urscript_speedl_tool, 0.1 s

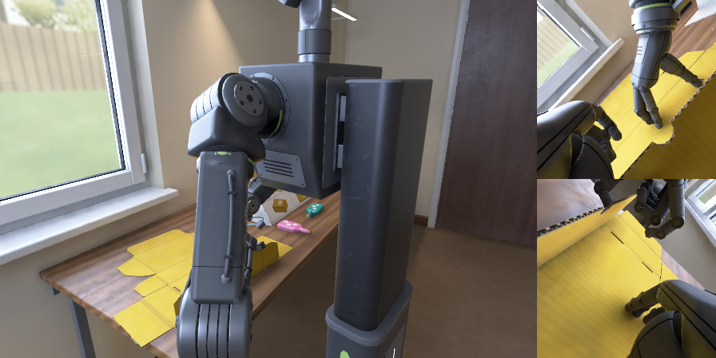R -144 539 864, -5 100 3, -72 -1 -69, 80, tips 12 -8 104, 18 85 105, 6 85 104, -11 86 102, -23 84 88. L -151 489 743, -16 97 19, 61 25 -76, 32, tips 13 -8 91, 13 -69 91, 5 -37 62, -8 -33 56, -18 -33 50. Base. Camera 552, 0 29 96, 100 1 0

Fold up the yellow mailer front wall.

speedl(in_tool([0.000, 0.000, 0.000, 0.00, 0.00, 0.00]), a=5) # right
rq_move(5) # right
set_thumb([0.000, 0.000, 0.000]) # right
set_index([0.000, 0.000, 0.000]) # right
set_middle([-0.011, -0.003, 0.003]) # right
set_ring([0.000, 0.000, 0.000]) # right
set_little([0.000, 0.000, 0.000]) # right
speedl(in_tool([0.002, 0.011, 0.005, 0.03, -0.03, 0.00]), a=5) # left
rq_move(156) # left
set_thumb([0.000, 0.000, 0.000]) # left
set_index([0.000, 0.000, 0.000]) # left
set_middle([0.000, 0.000, 0.000]) # left
set_ring([0.000, 0.000, 0.000]) # left
set_little([0.000, 0.000, 0.000]) # left
set_base([0.000, 0.000, 0.00])
